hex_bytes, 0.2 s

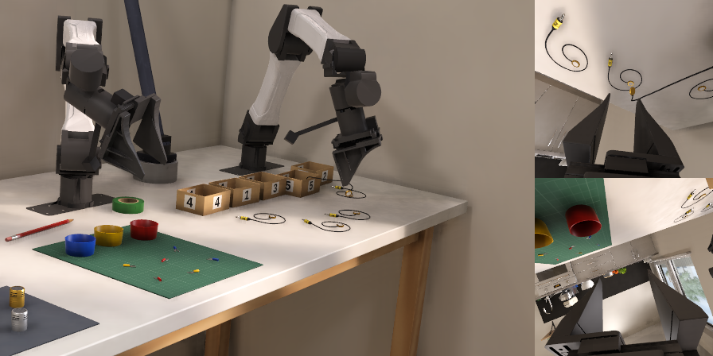R -179 346 1561, 85 43 -29, 40 -18 90, 75. L 200 393 1825, 35 93 -6, 17 0 99, 43. Camera 471, 2 22 98, 100 -9 0

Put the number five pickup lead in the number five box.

8008008008008008000007CD75A8F77BC7DA72D6D5
